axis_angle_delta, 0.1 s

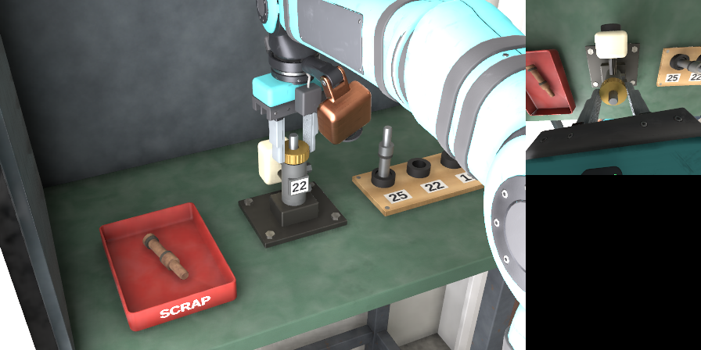R 672 86 954, 0 0 -100, 40 -92 0, 44. Camera -114 244 1453, 82 -11 -56, -16 -99 -3

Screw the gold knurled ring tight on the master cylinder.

position: 0.0 0.0 0.1; rotation: 0.00 0.00 1.00 32.0; gripper: 5.5
